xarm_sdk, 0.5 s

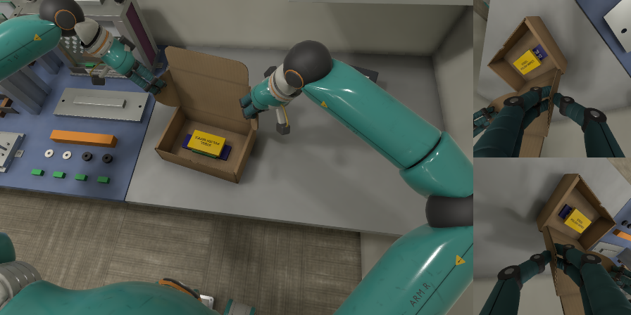R 570 -71 961, 20 41 -89, -53 81 25, 0, tips 0 -8 144, 12 6 147, -12 6 146. L 597 183 963, 12 -45 -89, 70 67 -25, 0, tips 0 8 144, 12 -5 147, -12 -6 146. Base. Camera 207 -162 1505, 39 17 -90, 24 -97 -8
right.set_servo_cartesian([569.6, -70.6, 960.6, 164.1, 22.3, -153.1])
right.set_gripper_position(0)
right.move_thumb(0.0, -7.8, 144.3)
right.move_index(11.5, 6.0, 146.7)
right.move_middle(-11.5, 6.0, 146.0)
left.set_servo_cartesian([597.4, 183.4, 963.1, -164.3, 23.2, 140.4])
left.set_gripper_position(0)
left.move_thumb(0.0, 8.0, 144.4)
left.move_index(11.5, -5.2, 146.6)
left.move_middle(-11.5, -6.4, 145.7)
base.move(0.0, 0.0, 0.0)

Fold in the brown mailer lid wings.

right.set_servo_cartesian([567.6, -66.0, 959.6, 163.2, 21.1, -156.4])
right.move_thumb(0.0, 12.5, 132.9)
right.move_index(11.5, -11.0, 137.5)
right.move_middle(-11.5, -11.5, 137.4)
left.set_servo_cartesian([595.2, 180.2, 962.2, -163.5, 21.7, 143.7])
left.move_thumb(0.0, -12.9, 132.4)
left.move_index(11.5, 11.6, 137.7)
left.move_middle(-11.5, 9.8, 137.5)
base.move(-0.1, 0.0, 0.0)
